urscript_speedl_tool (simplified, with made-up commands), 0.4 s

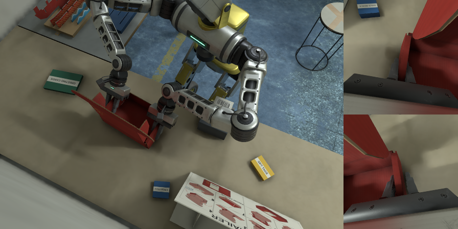R -270 953 488, -33 77 -55, -85 1 52, 26. L -79 964 372, -34 77 -54, -85 0 53, 13. Base. Camera 990, -1 90 43, 100 1 0

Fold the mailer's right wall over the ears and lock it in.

right: speedl(in_tool([0.004, -0.016, -0.004, 0.01, -0.02, -0.02]), a=5)
right: rq_move(235)
left: speedl(in_tool([0.000, 0.000, 0.000, 0.00, 0.00, 0.00]), a=5)
left: rq_move(255)
set_base([0.000, 0.000, 0.000])
